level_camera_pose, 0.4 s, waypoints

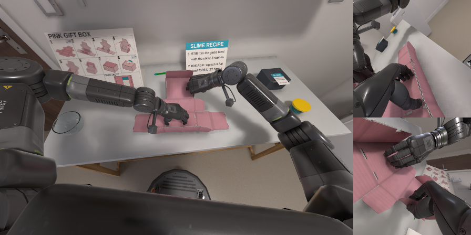R 83 440 434, -10 81 58, -98 2 -21, 0, tips 16 39 124, 22 52 126, 3 50 124, -13 47 122, -28 49 110. L -8 507 285, 0 99 11, -99 1 -12, 66, tips 14 -7 124, 22 -89 125, 4 -87 125, -12 -88 121, -27 -90 109. Base. Head 6 54. Camera 1325, -1 85 53, 100 1 0
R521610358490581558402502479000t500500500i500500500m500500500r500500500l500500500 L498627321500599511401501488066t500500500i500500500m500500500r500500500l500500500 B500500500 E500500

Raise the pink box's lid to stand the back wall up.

R521605352488561578402506480000t503531483i497477489m501496498r502494497l500501500 L498631321499599511401500488051t502492500i501496500
